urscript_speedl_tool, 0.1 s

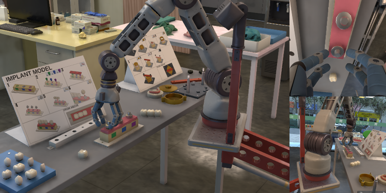R -151 742 1567, -5 99 -12, 90 -1 -43, 35, tips 18 -26 146, 18 26 146, -18 25 146, -18 -25 146. Base. Camera 826, 0 37 93, 100 0 0

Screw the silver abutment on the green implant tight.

speedl(in_tool([0.005, 0.019, 0.026, -0.11, 0.08, -1.20]), a=5)
rq_move(194)
set_thumb([0.000, 0.045, -0.003])
set_index([0.000, -0.048, 0.000])
set_middle([0.000, -0.040, 0.000])
set_ring([0.000, 0.047, 0.005])
set_base([0.000, 0.000, 0.00])
